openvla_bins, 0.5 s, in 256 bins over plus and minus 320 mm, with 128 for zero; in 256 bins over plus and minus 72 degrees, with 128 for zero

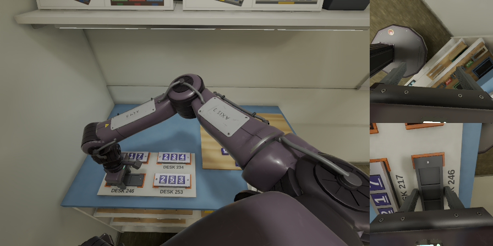R -252 238 629, 0 69 72, -3 72 -69, 59. L -207 421 445, -12 69 72, -62 -61 49, 110. Base. Head -34 46. Camera 643, 0 -69 -72

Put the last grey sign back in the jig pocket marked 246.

128 125 125 128 128 128 137 128 128 128 128 128 128 255 128 128 128 128 128
